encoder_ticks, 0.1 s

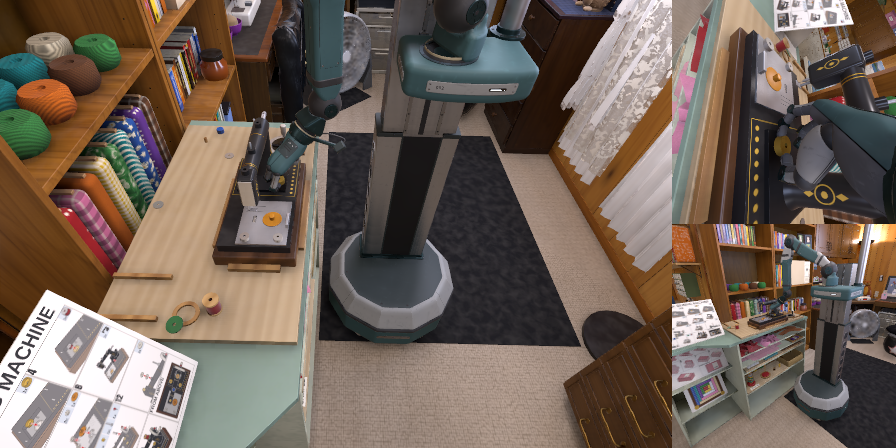R joints 65 50 130 -43 -32, 245 -409 958, -22 -27 -94, 76 -64 1, 6, tips 6 32 107, 28 60 108, 6 45 70. Torso joints 838. Base. Camera 954 -258 1606, -66 0 -75, -2 100 2
2787,2622,3528,1563,1687,6,6,32,107,28,60,108,6,45,70,838,0,0,2048

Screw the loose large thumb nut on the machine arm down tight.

2787,2624,3527,1563,1687,0,16,39,103,23,53,104,6,45,70,837,0,0,2048
